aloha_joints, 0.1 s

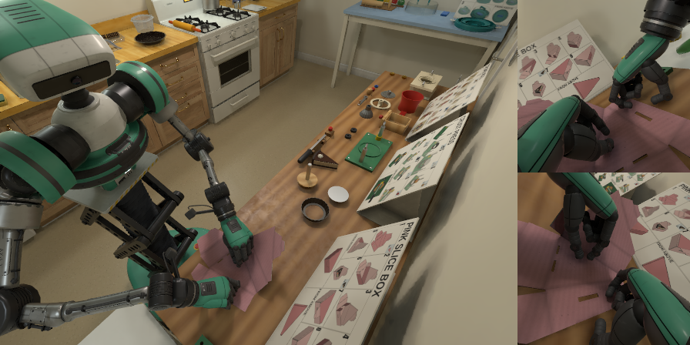R joints 30 55 -38 104 63 -50 -7, 507 -205 878, 7 6 -100, 79 61 9, 22, tips 16 21 106, 17 72 107, 6 43 75, -9 40 66, -21 39 60. L joints 30 12 -47 97 18 -48 24, 509 -106 901, 19 -35 -92, -81 47 -35, 0, tips 15 -37 125, 16 -57 125, 6 -44 74, -10 -40 66, -22 -39 59. Torso joints 303. Base. Camera 712 -394 1658, -27 64 -72, 93 36 -2
[0.530, 0.203, -0.813, 1.690, 0.317, -0.846, 0.417, 0.00, 0.015, -0.037, 0.125, 0.016, -0.057, 0.125, 0.006, -0.044, 0.074, -0.010, -0.040, 0.066, -0.022, -0.039, 0.059, 0.531, 0.952, -0.669, 1.808, 1.096, -0.864, -0.115, 0.23, 0.016, 0.021, 0.106, 0.017, 0.072, 0.107, 0.006, 0.043, 0.075, -0.009, 0.040, 0.066, -0.021, 0.039, 0.060, 0.303, 0.000, 0.000, 0.000]

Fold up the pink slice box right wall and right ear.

[0.524, 0.204, -0.819, 1.667, 0.320, -0.835, 0.411, 0.23, 0.012, -0.014, 0.128, 0.016, -0.057, 0.125, 0.007, -0.043, 0.074, -0.010, -0.040, 0.066, -0.021, -0.039, 0.060, 0.540, 0.932, -0.677, 1.805, 1.076, -0.872, -0.099, 0.23, 0.017, 0.021, 0.107, 0.017, 0.072, 0.107, 0.006, 0.043, 0.075, -0.009, 0.040, 0.066, -0.021, 0.040, 0.060, 0.302, 0.000, 0.000, 0.000]
